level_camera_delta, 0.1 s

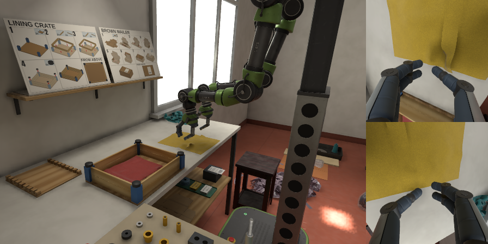R 112 479 1400, -32 93 19, -80 -37 48, 18, tips 0 -18 146, 12 17 146, -12 17 146. L 11 479 1227, -32 93 19, 79 37 -48, 18, tips 0 18 145, 12 -17 146, -12 -17 146. Base. Camera 553, 1 31 95, 100 -2 0

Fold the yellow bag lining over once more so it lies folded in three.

R503500499500500501501t500499500i500501500m500501500 L502500499500500501501t500500500i500498500m500499500 B500500500
